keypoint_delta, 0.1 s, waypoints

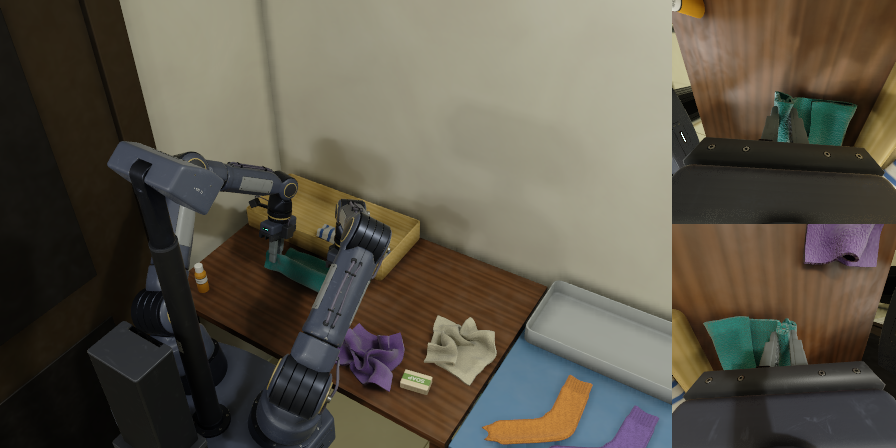R -54 1319 1371, -17 96 -24, -54 -29 -79, 13. L -243 1320 1506, -17 96 -24, 55 30 78, 13. Base. Camera 1376, -3 63 78, 100 5 0

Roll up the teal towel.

R464400449528503537532517544 L462400448527503538532518544 B500500500
